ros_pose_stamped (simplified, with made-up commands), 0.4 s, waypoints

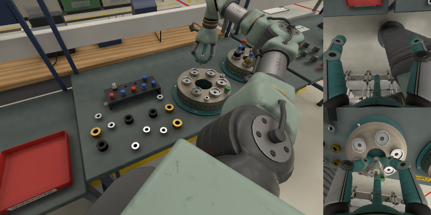R 315 -708 186, 1 1 -100, -68 -73 -1, 19, tips 0 -19 145, 14 8 146, -15 9 146. L 355 126 364, 0 0 -100, 0 -100 0, 142, tips 0 82 147, 71 -41 147, -71 -41 147. Base. Head -53 49. Camera 72 -65 589, 40 -53 -75, -80 -60 0
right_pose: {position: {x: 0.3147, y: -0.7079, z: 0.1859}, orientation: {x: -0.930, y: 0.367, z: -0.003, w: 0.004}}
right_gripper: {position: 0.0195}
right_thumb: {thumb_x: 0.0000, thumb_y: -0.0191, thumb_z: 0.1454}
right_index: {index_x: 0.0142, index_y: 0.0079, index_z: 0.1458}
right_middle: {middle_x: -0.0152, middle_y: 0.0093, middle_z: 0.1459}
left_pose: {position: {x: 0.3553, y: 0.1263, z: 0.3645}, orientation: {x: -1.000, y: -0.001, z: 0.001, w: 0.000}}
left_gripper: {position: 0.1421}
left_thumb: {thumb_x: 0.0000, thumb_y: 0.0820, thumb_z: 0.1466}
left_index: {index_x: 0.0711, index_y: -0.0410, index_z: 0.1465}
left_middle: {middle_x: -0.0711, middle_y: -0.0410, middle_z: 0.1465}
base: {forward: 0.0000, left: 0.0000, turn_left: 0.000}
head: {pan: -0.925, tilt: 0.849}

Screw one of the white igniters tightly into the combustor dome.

right_pose: {position: {x: 0.2328, y: -0.7821, z: 0.1559}, orientation: {x: -0.978, y: 0.207, z: 0.000, w: 0.004}}
right_gripper: {position: 0.0055}
right_thumb: {thumb_x: 0.0000, thumb_y: 0.0003, thumb_z: 0.1347}
right_index: {index_x: -0.0105, index_y: -0.0062, index_z: 0.1285}
right_middle: {middle_x: 0.0098, middle_y: -0.0057, middle_z: 0.1288}
left_pose: {position: {x: 0.3558, y: 0.1270, z: 0.3643}, orientation: {x: -1.000, y: -0.001, z: 0.001, w: 0.000}}
base: {forward: 0.0000, left: 0.0003, turn_left: 0.001}
